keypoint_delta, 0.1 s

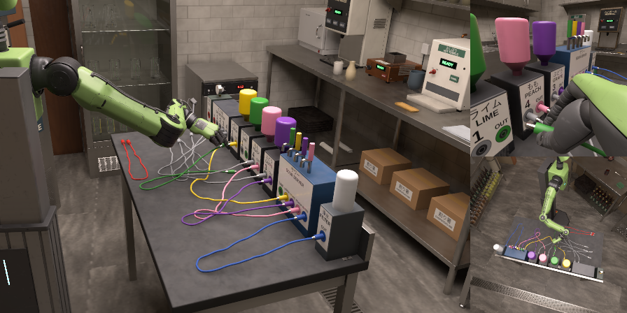R -21 708 1629, 57 79 24, 63 -23 -74, 3, tips 16 34 125, 16 59 126, 6 45 63, -11 44 56. Base. Camera 845, 2 42 91, 100 -4 0

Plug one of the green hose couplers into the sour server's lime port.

R500500500503499496497501503t501510497i502490497r500500500 B500500499
